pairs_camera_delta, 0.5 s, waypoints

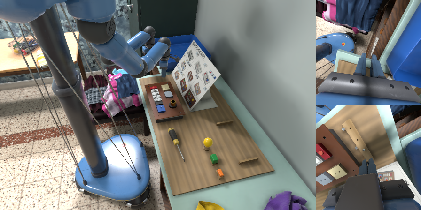R 38 -200 1362, 0 72 70, 9 -69 71, 7. L -55 -307 1474, 0 72 70, 92 -27 29, 17. Base. Camera 1681, 0 -72 -69

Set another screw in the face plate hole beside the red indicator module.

R: position x=+48 y=+101 z=-146 rotation rx=-0.2 ry=-7.2 rz=-7.0 grip=-2 | L: position x=-10 y=+133 z=-123 rotation rx=-0.2 ry=-0.2 rz=-0.3 | base forward=+0 left=+0 turn_left=+0.0
